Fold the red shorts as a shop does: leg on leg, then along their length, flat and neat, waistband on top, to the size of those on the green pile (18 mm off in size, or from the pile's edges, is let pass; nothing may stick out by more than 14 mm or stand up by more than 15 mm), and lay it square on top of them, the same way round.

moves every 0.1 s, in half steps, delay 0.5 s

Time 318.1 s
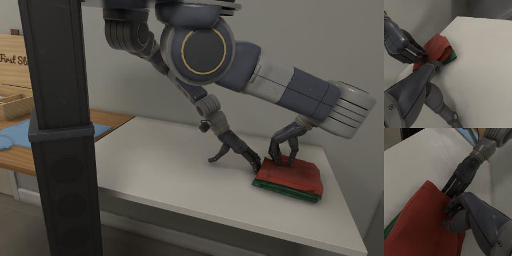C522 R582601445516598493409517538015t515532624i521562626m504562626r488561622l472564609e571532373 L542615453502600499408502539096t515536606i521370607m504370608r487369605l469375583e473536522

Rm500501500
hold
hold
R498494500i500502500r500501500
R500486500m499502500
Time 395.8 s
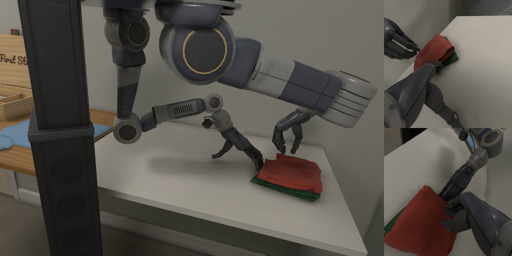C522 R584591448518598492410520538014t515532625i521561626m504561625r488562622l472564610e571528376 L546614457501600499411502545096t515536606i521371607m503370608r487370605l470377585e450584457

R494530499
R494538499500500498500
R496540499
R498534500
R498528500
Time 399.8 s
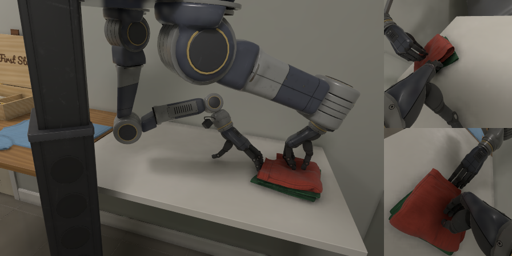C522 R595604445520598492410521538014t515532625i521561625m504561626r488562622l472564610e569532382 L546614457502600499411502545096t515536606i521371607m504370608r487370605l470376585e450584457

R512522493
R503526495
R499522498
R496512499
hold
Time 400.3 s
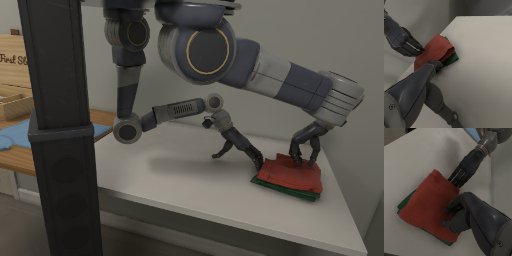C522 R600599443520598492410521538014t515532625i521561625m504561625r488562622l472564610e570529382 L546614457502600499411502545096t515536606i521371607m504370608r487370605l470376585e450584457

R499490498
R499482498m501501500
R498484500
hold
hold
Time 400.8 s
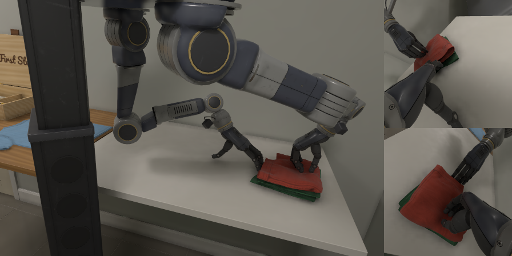C522 R601605443520598492410521538014t515532625i521561625m504561626r488562622l472564610e568531385 L546614457502600499411502545096t515536606i521371607m504370608r487370605l470376585e450584457

hold
R499492498t500492500i500508500m499508500r500508500l500508500 L493498502
R499484498501500502500t500484500i500517500m499516500r500516500l500515500 L486496505
R499478498t500479500i500521500m500516500r500516500l500516500 L484494506500498500500
R497476497501500502500m500515500r500512500l501513500 L484492508
R497474497501500502500r500509500 L485488513500498498500
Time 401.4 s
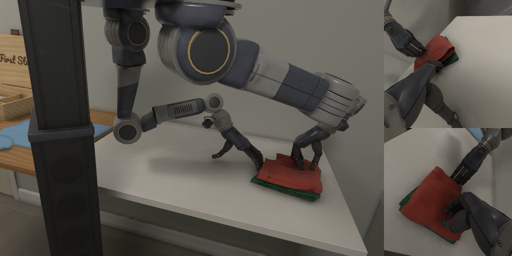C522 R601602443520598492410521538015t515532625i521561625m505562626r488562622l472564610e569531384 L546614457502600499411502545096t515536606i521371607m504370608r487370605l470376585e450584457

R499472498501500504500l500506499e503482503 L486486515
R498472500 L488482516498498500500
R496470499501500502500 L489480518498498500500
R497468497501500504500 L491476520
R497466495501502504500 L493472521500498498500
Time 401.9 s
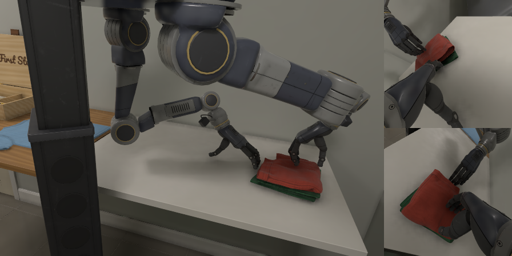C522 R601598442518598493410519538056t515511625i521583625m504581626r488580622l473583610e570529382 L542613459502600499410502544096t515536606i521370607m504370608r487370605l470376585e448584455

R497466495501500504500 L497470522
R497466495503500503500 L499468522
R495466495501500504500 L501468523498498500500
R495466495501500504500 L503466523499498498500
R497466495501500504500 L505466522
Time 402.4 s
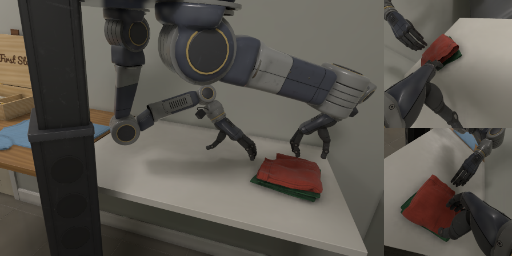C522 R601590442514599494409515538060t515509625i521584625m504584626r488585622l472587609e571525381 L540608464503600499410503543096t515536606i521371607m504370608r487370605l470376585e448584455

R497466495501500502500 L505464520500498500500
R495466495501500502500 L506466518500498500500
R496468493501500504500 L508468516499498498500
R496470493501500504500e502482499 L511470515
R495472495501500502500 L509472514
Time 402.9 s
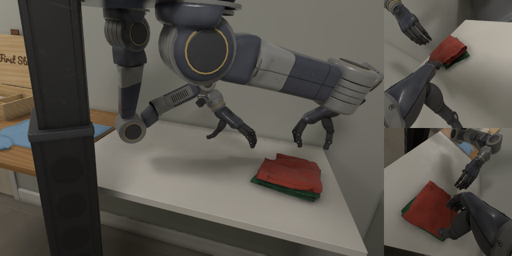C522 R600581441510599496408511539060t515509625i521584625m504584626r488585622l472587609e572523379 L541599471505600498409505541096t515536606i521371607m504370608r487370605l470376585e452584459

R495474495501500502500 L510474511500498500500
R496474493501500504500 L509478506
R496476493 L509480506
R495480495 L509482506500500498500
R495488497
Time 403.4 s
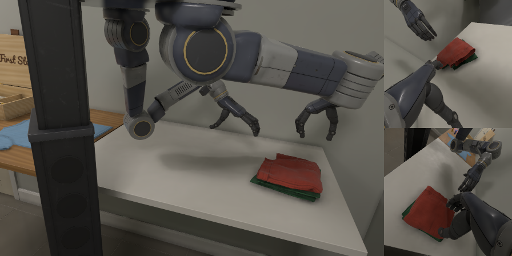C522 R600572440507600497408508539060t515509625i521584625m504584626r488585622l472587609e573519377 L543590476506600498409506540096t515536606i521371607m504370608r487370605l470376585e458583466

hold
hold
R498500500502500500500 L498498500
hold
hold
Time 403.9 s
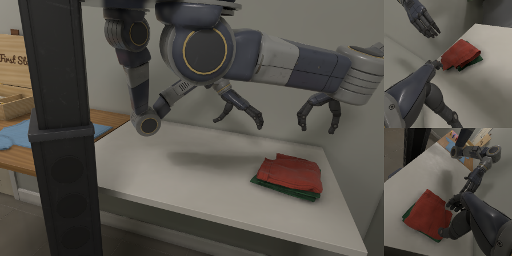C522 R599566439505600498408506539060t515509625i521584625m504584626r488585622l472587609e574517376 L546585478506600498408507539096t515536606i521370607m504370608r487370605l470376585e463581471

Le507500489
L495500497500500498500
L489504495504500493500
L484506496507500489500
L481506495508500485500
L477508494508502483500
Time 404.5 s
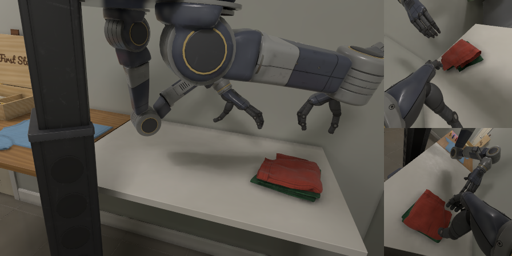C522 R599566439505600499408505539060t515509625i521584625m504584626r488585622l472587609e574517375 L546585478506600498408507539096t515536606i521371607m504370608r487370605l470376585e463581471

L475510494511502482500
L473510491513502481500
L469512492513502479500
L467514492514502477500
L467514492514502475500
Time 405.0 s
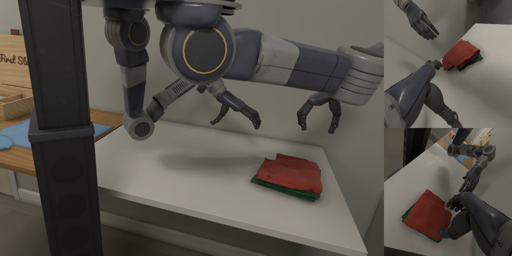C522 R599567439505600499408505539060t515509625i521584625m504584626r488585622l472587609e574517375 L543586477515599502409513540096t515536606i521370607m504370608r487370605l470376585e458583464

L467514492514502475500e437476427
L467516492514502475500
L465516492516502475500
L465516492516502475500
L467516492516502475500
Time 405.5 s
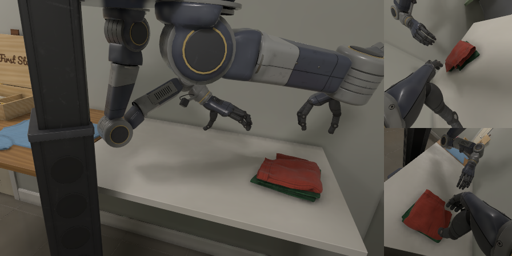C522 R599566439505600499408505539060t515509625i521584625m504584626r488585622l472587609e574517376 L536590475535593513414526544096t515536606i521370607m504370608r487370605l470376585e443582446

L469516492514502477500
L471514493514502477500
L473514493513502479500e466474486
L475514494512502482500e470480495
L478512497510502484500e483484492
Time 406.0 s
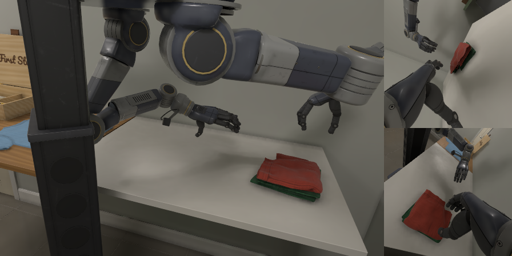C522 R599566439505600499408505539060t515509625i521584625m504584626r488585622l472587609e574517376 L528593474556579524423540550096t515536606i521370607m504370608r487370605l470376585e426573427

L480508497508502483500e492486490
L484506496507500487500e491490496
L488506497506500491500e492496500
L494502499
hold
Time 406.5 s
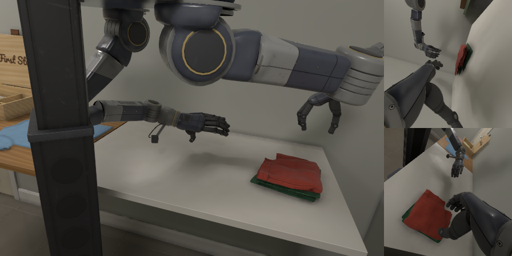C522 R599567439505600499408505539060t515509625i521584625m504584626r488585622l472587609e574517376 L522597472571564531432548556096t515536606i521370607m504370608r487370605l470376585e417565420

hold
hold
Rt500496500i500504500m500504500r500504500l500503500
Rt500488500i500512500m500512500r500512500l500507498
Rt500481499i500518500m500520500r500519500l500513495
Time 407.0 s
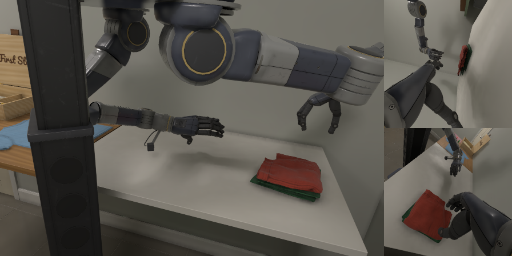C522 R599567439505600499408505539060t515509625i521584625m504584626r488585622l472587609e574517376 L519598472576556534437551559096t515536606i521370607m504370608r487370605l470376585e415562418

Rt500483498i500514499m500517499l500512494
Ri500508499m500510499r500509499l500509495
Ri500503499r500504499
Rl499504498
Rl499504498
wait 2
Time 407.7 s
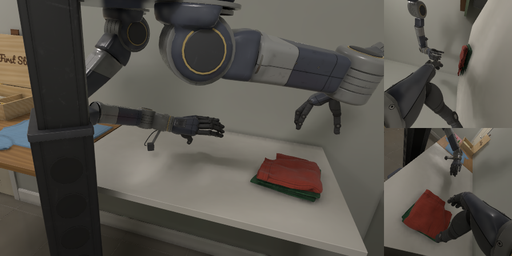C522 R599566439505600499408505539096t515492624i521603625m504603626r488603622l472600604e574517376 L519598472576556534437551559096t515536606i521370607m504370608r487370605l470376585e415562419

hold
hold
hold
hold
hold
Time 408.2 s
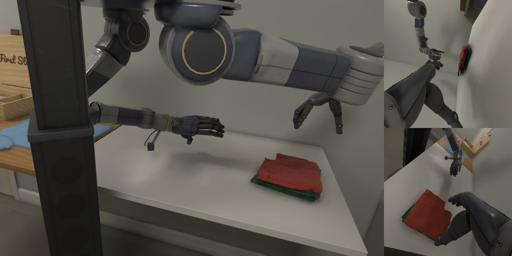C522 R599567439505600499408505539096t515488623i521605624m504606625r487607621l472604602e574517376 L519598472576556534437551559096t515536606i521370607m504370608r487370605l470376585e415562419

hold
hold
hold
hold
hold
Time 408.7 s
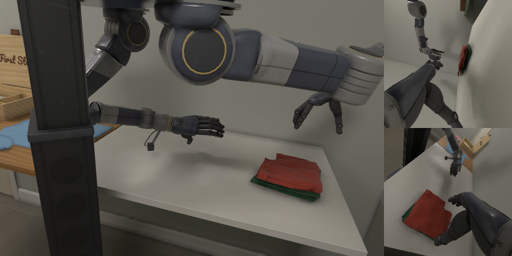C522 R599567439505600499408505539096t515488623i521605624m504606625r487607621l472604602e574517376 L519598472576556534437551559096t515536606i521370607m504370608r487370605l470376585e415562419

hold
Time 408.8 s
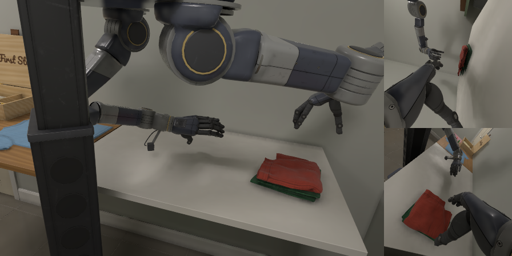C522 R599567439505600499408505539096t515488623i521605624m504606625r487607621l472604602e574517376 L519598472576556534437551559096t515536606i521370607m504370608r487370605l470376585e415562419

hold
hold
hold
hold
hold
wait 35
done
